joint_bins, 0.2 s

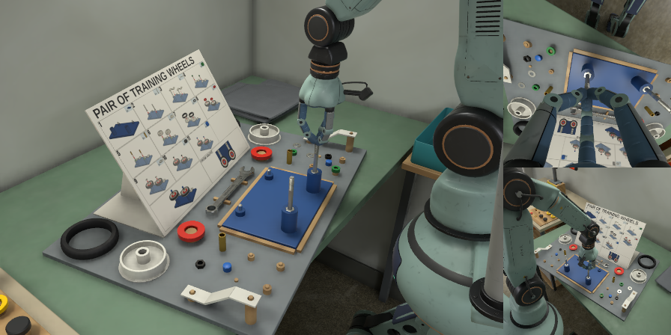R joints 17 -5 136 4 40 -93, 270 -83 164, 1 -1 -100, 29 96 0, 0, tips 0 -7 146, 6 3 146, -6 3 146. Torso joints 240. Base. Camera 35 789 644, 35 -77 -53, -91 -42 0

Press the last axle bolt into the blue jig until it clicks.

128 122 126 127 135 128 0 128 128 128 128 128 128 128 128 128 128 128 128 128
